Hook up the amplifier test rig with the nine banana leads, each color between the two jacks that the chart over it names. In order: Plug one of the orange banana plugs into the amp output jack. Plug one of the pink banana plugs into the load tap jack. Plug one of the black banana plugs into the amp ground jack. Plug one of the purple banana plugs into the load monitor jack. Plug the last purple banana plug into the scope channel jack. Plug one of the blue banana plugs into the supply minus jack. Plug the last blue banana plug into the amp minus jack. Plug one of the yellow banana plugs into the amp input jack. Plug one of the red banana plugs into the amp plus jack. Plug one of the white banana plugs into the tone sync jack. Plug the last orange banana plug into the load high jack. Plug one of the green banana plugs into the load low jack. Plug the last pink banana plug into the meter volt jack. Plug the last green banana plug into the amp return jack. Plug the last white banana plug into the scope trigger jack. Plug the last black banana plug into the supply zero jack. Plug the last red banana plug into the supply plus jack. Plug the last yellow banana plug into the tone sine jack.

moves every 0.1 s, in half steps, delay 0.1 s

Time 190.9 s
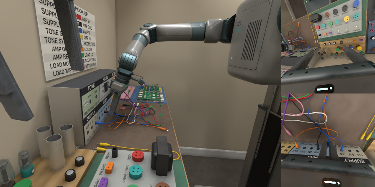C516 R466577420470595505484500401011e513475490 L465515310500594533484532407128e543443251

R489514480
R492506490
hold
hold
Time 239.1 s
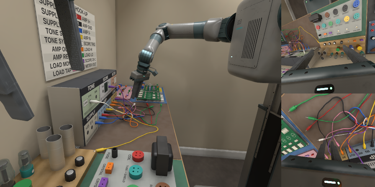C516 R495573479478595520431499427020e542467533 L466515310500594533484533407128e543442251

R636500533500586500500
R637500531501584498500e526522526
R637500531501584498500e531522523
R627500527501580498500e532518526
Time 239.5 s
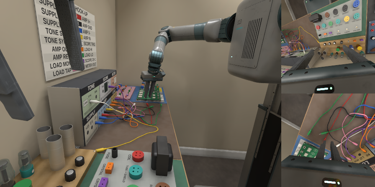C516 R517573484489595528406499467020e547471537 L466515310500594533484533407128e543442251

R615500526501572498500
R592500519501558498500
R567500514501540498500
R540500507502526501500
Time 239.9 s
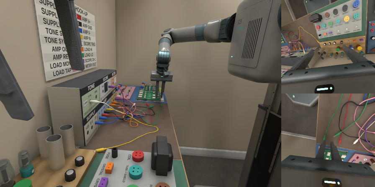C516 R534573488501595530400500505020e553474542 L466515310500594533484533407128e543442251

R522498504
R512500501500506500500
hold
hold
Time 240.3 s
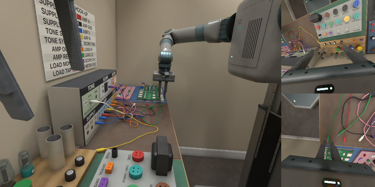C516 R538573488504595531401500514020e555476543 L465515310500594533484532407128e543442251

hold
hold
R500518506
R501540513
R501562519
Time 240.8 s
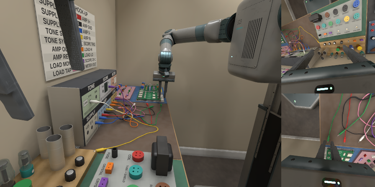C516 R538573488504595530401500514020e556476543 L466515310500594533484532407128e543442251

R501572519e499536496
R502566517e497530495
R503554511
R502536507
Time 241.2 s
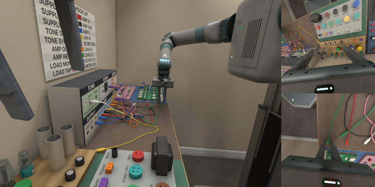C516 R538584491504595531401500514020e556481543 L466515310500594533484532407128e543443251

R503526505
R503516505
hold
hold
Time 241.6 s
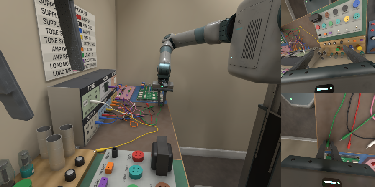C516 R538590492504595530401500514020e556484543 L466515310500594533484532407128e543443251

R502500501
hold
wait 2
R502500501500500500480
hold
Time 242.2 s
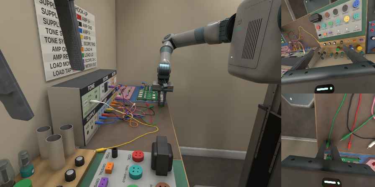C516 R538590492504595530401500514018e556484543 L466515310500594533484532407128e543443251

R500500500
hold
R500496500
R497480495
R489460487500494500500
R464450482500474500500
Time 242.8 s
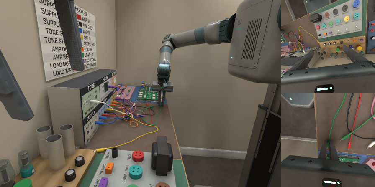C516 R538589492504595530401500514010e556484543 L466515310500594533484532407128e543443251

R435452480500454500500
R410462481502436501500e463462477
R397470484502426501500e461456475
R390474484502422501500
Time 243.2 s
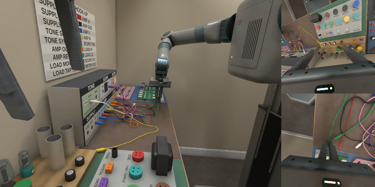C516 R530582489498595530400500494010e553479541 L466515310500594533484532407128e543443251

R388476484499420502500e483474487 Le495502503
R388476484499420502500e493488494
R388478484499420502500
R390478484499420502500
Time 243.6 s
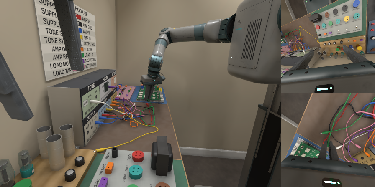C516 R511578487485595527413500451010e549474538 L465515310500594533484532407128e543443251

R389478482499418502500
R389478480499418502500
R391480480499420502500
R399490483499426502500
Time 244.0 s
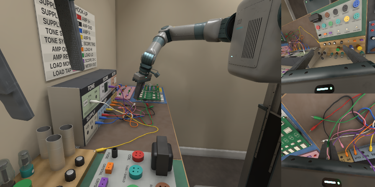C516 R493575484475595517443500418010e547470537 L466515310500594533484532407128e543442251

R407500485501436502500
R420518488501448502500e470498473
R434528492501460502500e470508473
R451530497500472500500e477518479
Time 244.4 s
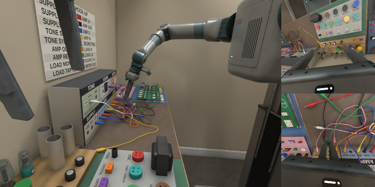C516 R477575482470595507477500403010e544468535 L466515310500594533484532407128e543442251

R468522497500482500500e486526490
R484514500e493524494
R494506500e499524498
R498502501499498502500
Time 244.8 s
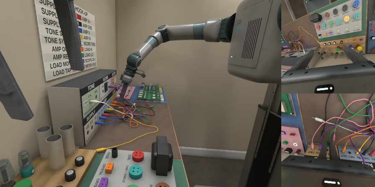C516 R470580481469595503490500400010e541471532 L465515310500594533484532407128e543443251

hold
hold
hold
hold
